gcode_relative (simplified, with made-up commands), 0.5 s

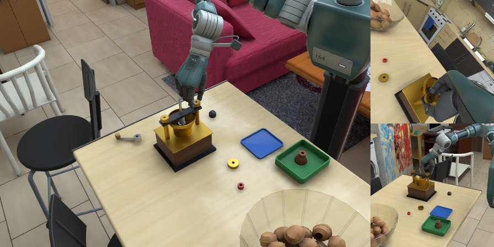R 512 -176 174, -1 -1 -100, 96 29 -2, 13, tips 15 27 124, 15 67 125, 7 44 73, -9 40 66, -21 39 59. Camera 1013 424 796, -45 -59 -67, -76 65 -7

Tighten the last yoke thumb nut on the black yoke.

G91 G1 X-0.3 Y0.7 Z-2.3 A0.1 B-0.2 C7.6 S0.0
M100 (thumb) 1.1 14.2 -4.3
M100 (index) 1.7 -12.3 -4.4
M100 (middle) 0.0 0.0 -3.1
M100 (ring) 0.0 -0.1 -3.1
M100 (little) -0.1 0.0 -2.1
